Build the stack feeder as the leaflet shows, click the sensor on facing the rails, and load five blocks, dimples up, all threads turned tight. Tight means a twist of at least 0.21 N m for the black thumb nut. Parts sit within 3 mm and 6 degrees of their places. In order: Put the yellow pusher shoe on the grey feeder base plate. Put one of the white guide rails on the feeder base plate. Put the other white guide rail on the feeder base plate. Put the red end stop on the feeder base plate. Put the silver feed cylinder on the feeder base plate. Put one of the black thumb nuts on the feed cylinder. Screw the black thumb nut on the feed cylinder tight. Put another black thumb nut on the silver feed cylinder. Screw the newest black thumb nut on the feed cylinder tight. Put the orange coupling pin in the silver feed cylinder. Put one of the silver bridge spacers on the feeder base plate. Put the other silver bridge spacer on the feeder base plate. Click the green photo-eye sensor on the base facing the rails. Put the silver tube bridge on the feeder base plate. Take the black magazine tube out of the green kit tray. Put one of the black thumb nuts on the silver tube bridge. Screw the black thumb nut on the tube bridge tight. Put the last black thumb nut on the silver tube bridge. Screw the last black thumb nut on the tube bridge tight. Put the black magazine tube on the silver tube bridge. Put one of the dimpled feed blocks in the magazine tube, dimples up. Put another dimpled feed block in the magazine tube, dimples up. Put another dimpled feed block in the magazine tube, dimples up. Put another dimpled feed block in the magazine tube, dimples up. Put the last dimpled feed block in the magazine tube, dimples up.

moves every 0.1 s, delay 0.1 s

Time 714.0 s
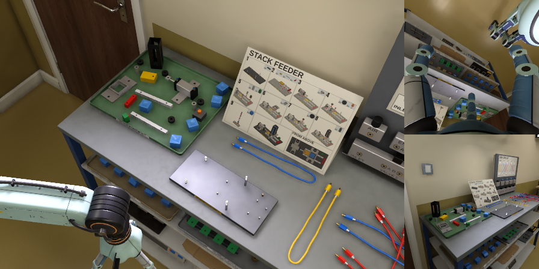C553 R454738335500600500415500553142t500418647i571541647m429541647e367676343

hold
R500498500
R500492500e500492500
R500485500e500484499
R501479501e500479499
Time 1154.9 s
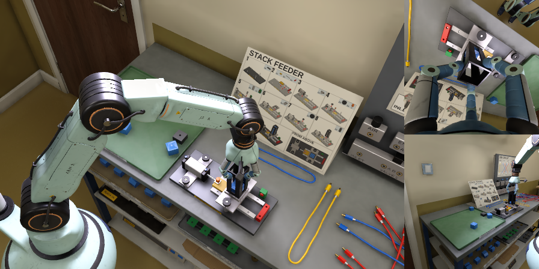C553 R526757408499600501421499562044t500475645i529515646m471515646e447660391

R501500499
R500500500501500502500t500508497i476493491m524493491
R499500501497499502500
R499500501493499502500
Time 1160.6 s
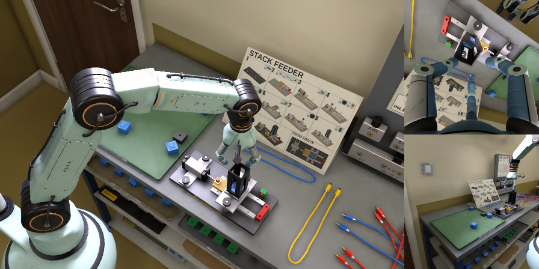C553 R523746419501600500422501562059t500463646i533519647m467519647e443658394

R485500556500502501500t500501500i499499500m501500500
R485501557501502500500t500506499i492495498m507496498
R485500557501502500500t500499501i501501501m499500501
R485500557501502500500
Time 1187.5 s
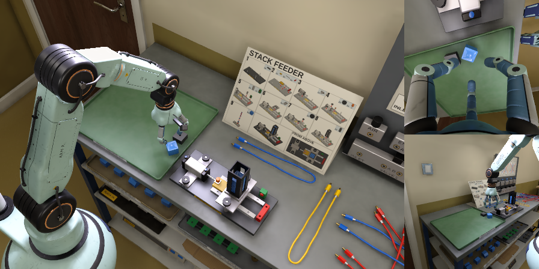C553 R470777456499600500403499477056t500464647i531518646m469518647e425655408

R500519499500494499500
R500506499
R500500500
hold
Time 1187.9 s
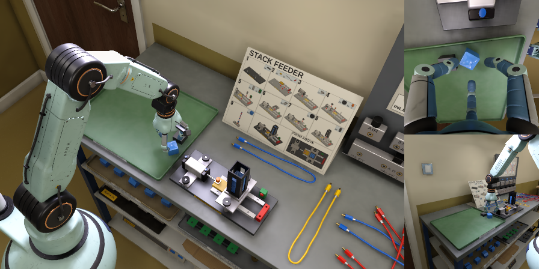C553 R470784456500600500405500468056t500464647i531518646m469518647e429658412

hold
R500507500
R500515500
R500519501
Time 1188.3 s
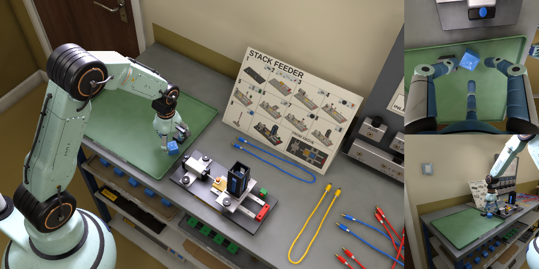C553 R470786456500600500405500469056t500464647i531518646m469518647e429659413

R500519501
R500515500
R500509499
hold
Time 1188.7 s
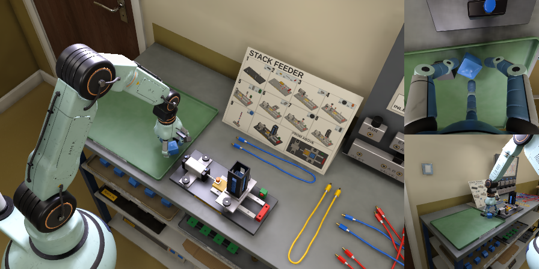C553 R470793457500600500405500469056t500464647i531518646m469518647e433662416

hold
hold
Rt500512500i490495500m510494500
hold
Rt500512500i490495500m511494500
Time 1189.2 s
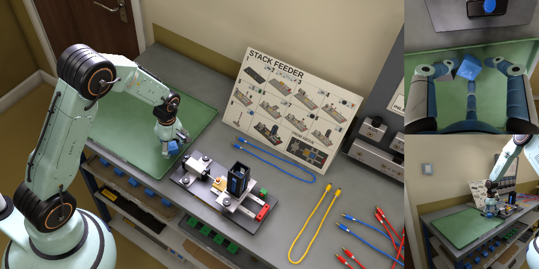C553 R470793456500600500405500469045t500470647i527515647m473515647e433663417

Rt500501499i499499499m502499499
Rt500504498i494497498m506496497
Rt500507497i490494496m510494495
Ri490495496
Rt500507497
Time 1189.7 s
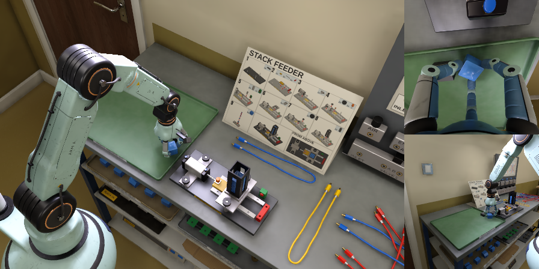C553 R470793456500600500405500469040t500473647i525514647m475514647e433663417

hold
hold
R500475500500502501500
R500449500500505501500
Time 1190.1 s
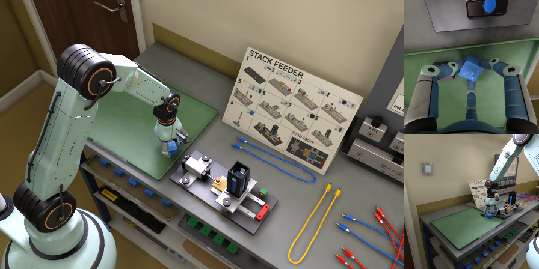C553 R470792456500600499405500469039t500473646i525514646m476514647e431661415

R500439499500510500500
R500440500500513500500
R501440501499514500500
R502441499499515500500
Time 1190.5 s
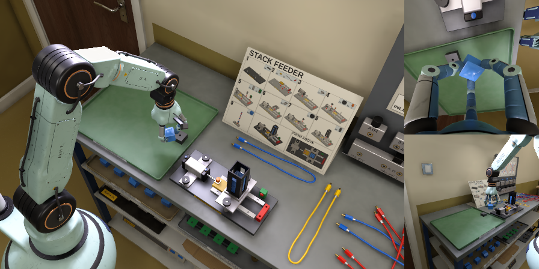C553 R470766457500600500401500484038t500475646i525513646m476513646e421652403

R509444492500515501500
R518449484500515501500
R529464475499515500500
R538480467499515500500
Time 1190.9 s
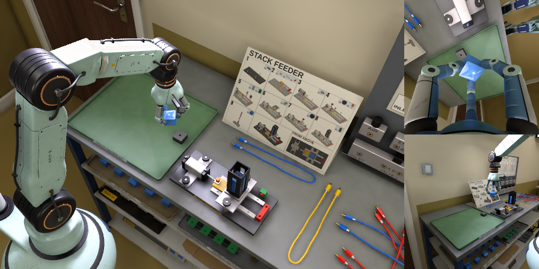C553 R474745453500600500400500505038t500475646i525513646m476513646e417649396

R544491463500515500500
R546497461500515500500
R545500461499514500500
R545501461499514500500
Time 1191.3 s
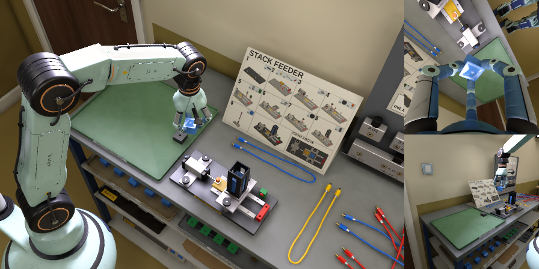C553 R492739437499600501404499527038t500475646i525513646m476513646e422649394

R545501461499515499500
R545501461499515499500
R543501462500514499500
R541503464500513499500
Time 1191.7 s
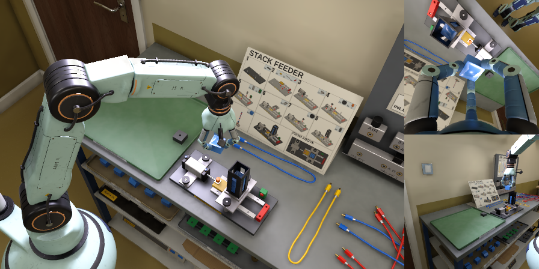C553 R514739418499600500414499550038t500475646i525513646m476513646e436654391

R529512475499509499500
R514521488499505499500
R505516496
hold
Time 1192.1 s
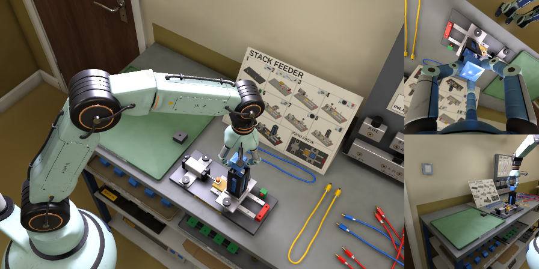C553 R525744409499600500420499560038t500475646i525513646m476513646e443658390

R500500500500500500500
Rm510497497
hold
hold
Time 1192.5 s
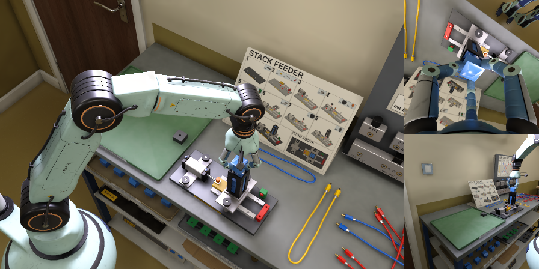C553 R525746408499600500420500560038t500475646i525513646m476513646e444658390

hold
R500501500
R501503501500501500500
R502505501
R501506500
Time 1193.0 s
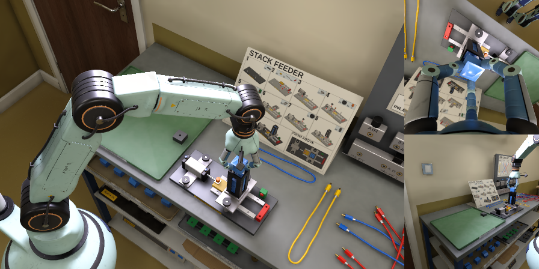C553 R525746408499600500421500561038t500475646i525513646m476513646e444658390

R500505500
R500505500
R500505500
R500506500
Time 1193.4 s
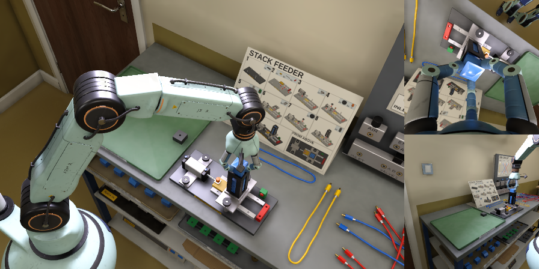C553 R526749408499600500421500561038t500475646i525513646m476513646e445659391

R500506500
R500505500
R500505500
hold
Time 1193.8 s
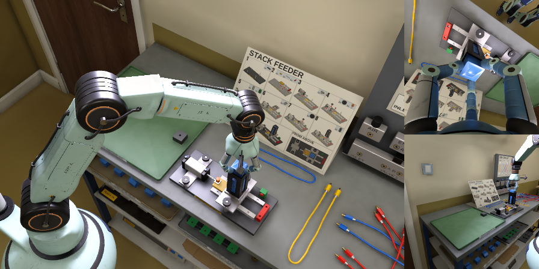C553 R526752408499600500421500561038t500475646i525513646m476513646e446659391

R500501500
hold
Rt500505499i490497497
Rt500504499i492498498m508497497
Rt500501499i497499499m503499499
Rt500499500i501500500m499500500
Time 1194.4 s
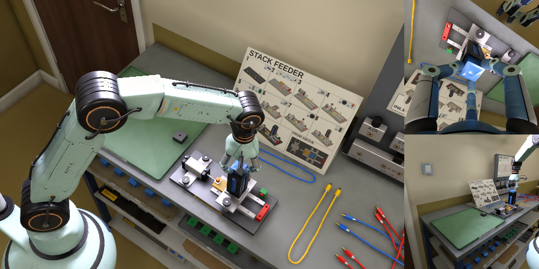C553 R525752408499600500421500561038t500475646i525514646m476513646e446659391

Rt500497500i503501500m497502500
Rt500495500i504502500m496503500
Rt500493500i505504500m495504500
Rt500494500i506505500
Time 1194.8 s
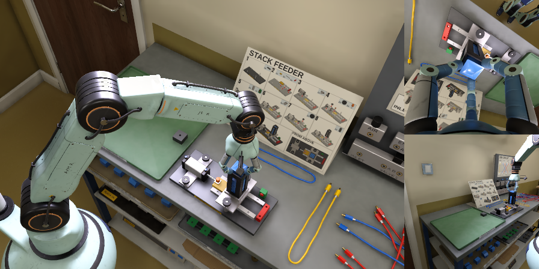C553 R526752408499600500421500561046t500471646i528515646m472515647e446659391

Rt500496501
Ri500501500
Ri498499500
hold
Rm501500500
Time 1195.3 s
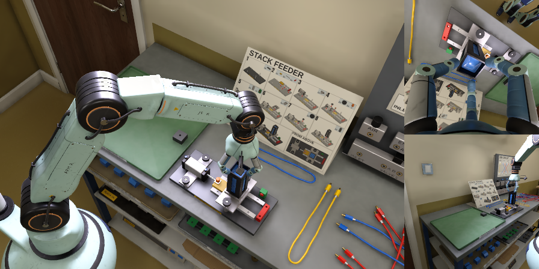C553 R525752408499600500421500561054t500465647i531518646m469518647e446659391

hold
R498499500t500495500i504502500m496502500
R487489504500504500500t500490500i508505500m491505500
R472477510500508500500
R457481515500511500500t500494500m495503500
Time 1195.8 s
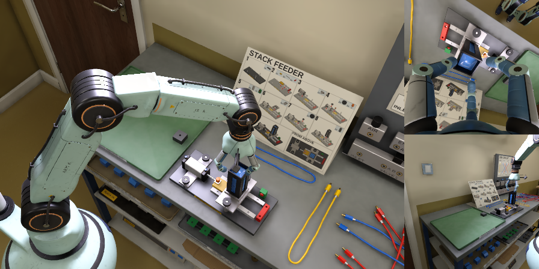C553 R522749410500600500424500564066t500459647i535520646m464520647e443658391

R447493518500515501500
R443499520500517501500
R443500520500517501500
R443500519500517501500
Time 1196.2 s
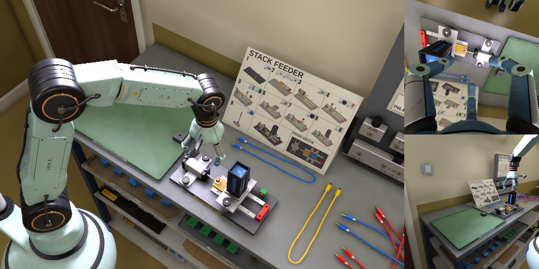C553 R495745419500600500443500582073t500455647i538522646m461522647e421648389

R443500519501517501500
R443500520501517501500
R443500519500517501500
R444500519500516501500
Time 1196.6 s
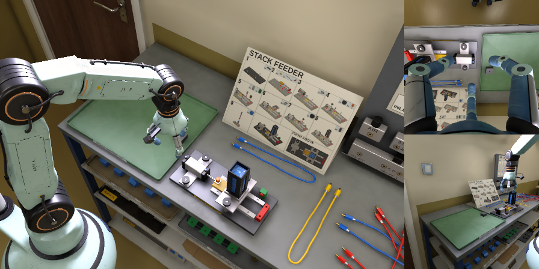C553 R473745426500600500463500593073t500455647i538522646m461522647e409645385

R443500520501516501500
R444500520501517502500
R443500520500517502500
R443500520500517501500
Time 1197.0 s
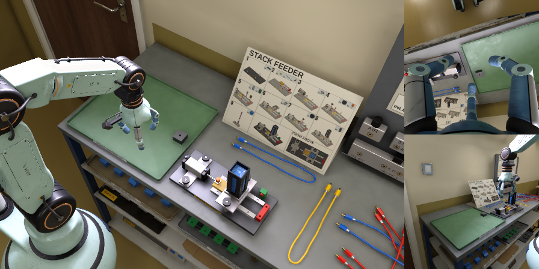C553 R448745435501600500488500599073t500455647i538522646m461522647e398643377

R443500520501517501500
R443503520501517502500
R445508520501517502500
R453523517501517502500
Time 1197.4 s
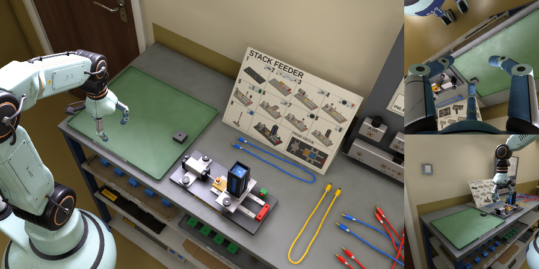C553 R423746444501600500514500599073t500455647i538522646m461522647e397643371

R464538513500517502500
R478550509500517502500
R490558505501517501500
R497558502501516501500
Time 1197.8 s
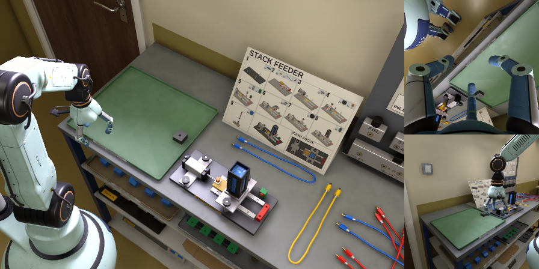C553 R410764448500600499539501592073t500455647i538522646m461522647e401644381

R499556500501515501500
R500549500501511500500
R501538501501506500500
R500521500501503500500
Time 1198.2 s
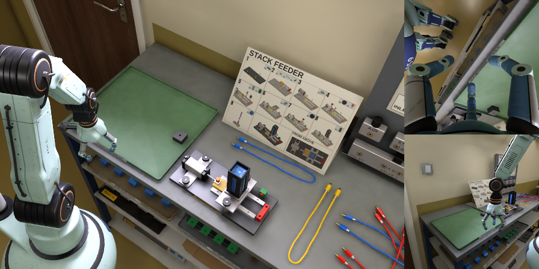C553 R410787448500600499556500583073t500455647i538522646m461522647e404648402

R500506500
R500501499
hold
hold
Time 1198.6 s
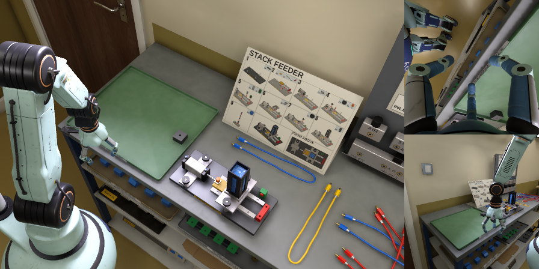C553 R410790448500600500557500582073t500455647i538522646m461522647e405650408

R500510501
R500518500
R501517501
R501512501
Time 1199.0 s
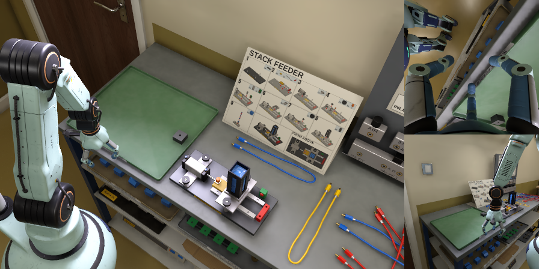C553 R410796449500600500557500582073t500455647i538522646m461522647e406653414

R501507502
R502502504
R505500506
R506500508
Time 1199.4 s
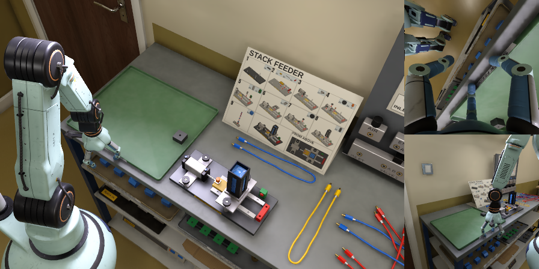C553 R411797450500600500557500582073t500455647i538522646m461522647e407654416

R507500511
R509500513i501501501
R510500514m499502500
R510500514i501502501
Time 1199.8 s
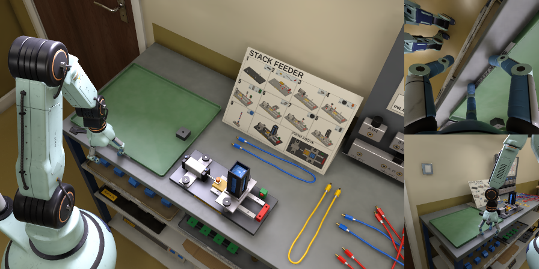C553 R414797454500600500557500582073t500455647i539521647m461521647e408655418

R511500515
R511500516
R512500517i500502500m499502500
R511500516
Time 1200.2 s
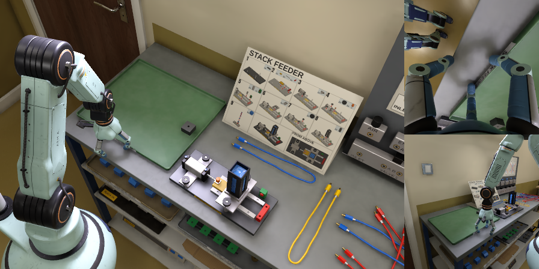C553 R419797462500600500557500582074t500455647i539522647m461522647e411658421

R511501516i500502499m500502500
R510501515500500500500m500502500
R510500514
R509500513m500502500
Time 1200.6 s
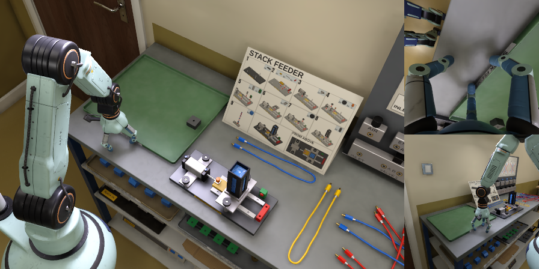C553 R423797468500600500557500582074t500455647i539523646m461522647e412660424

R508500511
R507500510
R505500508
R503500505
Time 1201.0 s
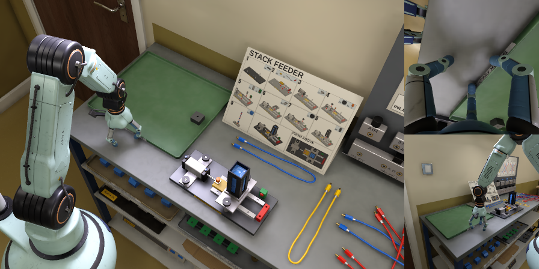C553 R427797473500600500557500582074t500455647i539523646m461523647e414662426

R500499501i500500501
R498496496
R497485495i500499500
R497477496m500499500
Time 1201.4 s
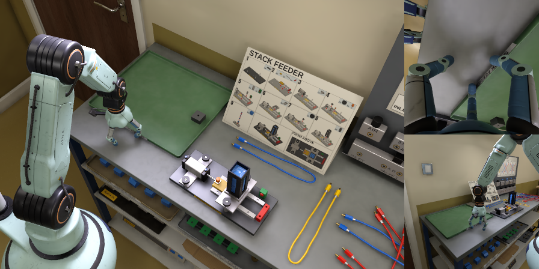C553 R427796472500600500557500582075t500455647i539523647m461524647e414661426

R498483497
hold
Rm500499500
hold
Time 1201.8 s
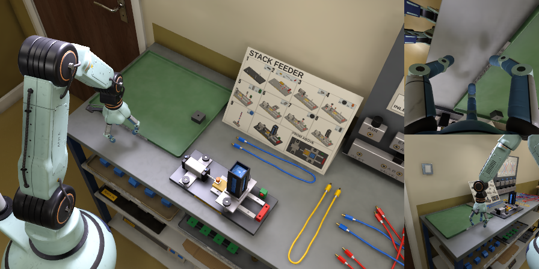C553 R426790471500600500557500582074t500455647i539523646m461523647e412658420

R500495500500501500500t500494500i505503500m495503500
R500473500500505500500t500482500i516509500m485509500
R500450500500510500500
R500440499500517500500i510506500
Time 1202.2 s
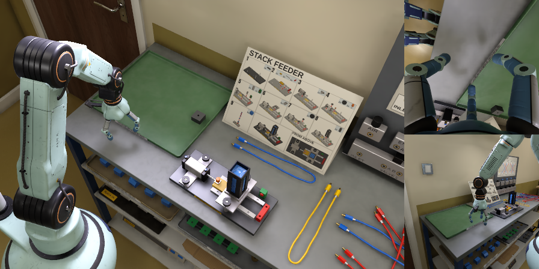C553 R426778472500600500563500577102t500440647i551529647m450530647e410653413

R501440498499524501500
R506442496499527501500
R513445491499528500500m499500500
R526457479499528500500
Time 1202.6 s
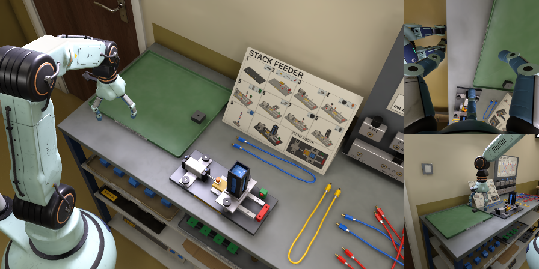C553 R428756470500600500585500552109t500437647i554531647m446532647e407648400

R538472469500528500500
R545487464500529500500
R548496462499529500500
R548500463499527500500
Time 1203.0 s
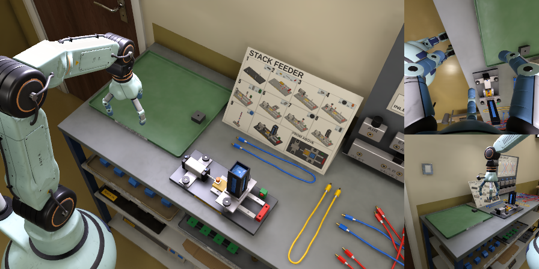C553 R444745456499600501599501511110t500437647i554532647m446531647e405645388

R549501462499528500500
R548501461499528499500
R548501461499528499500
R549501461499528499500
